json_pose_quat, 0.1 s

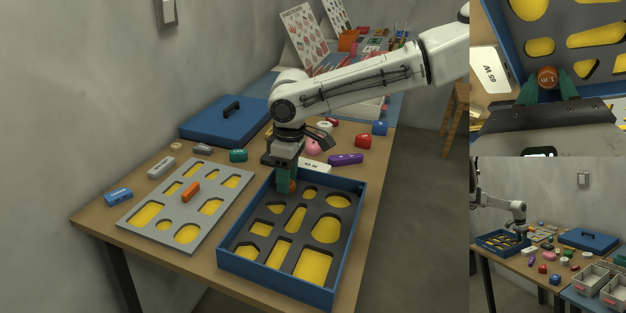R 793 363 32, 0 0 -100, -8 100 0, 42. Base. Camera 553 942 488, 47 -71 -52, -85 -53 -5
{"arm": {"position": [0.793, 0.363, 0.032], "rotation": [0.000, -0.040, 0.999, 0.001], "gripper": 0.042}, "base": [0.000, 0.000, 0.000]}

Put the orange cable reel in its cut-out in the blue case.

{"arm": {"rotation": [0.001, -0.041, 0.999, 0.002], "gripper": 0.057}}
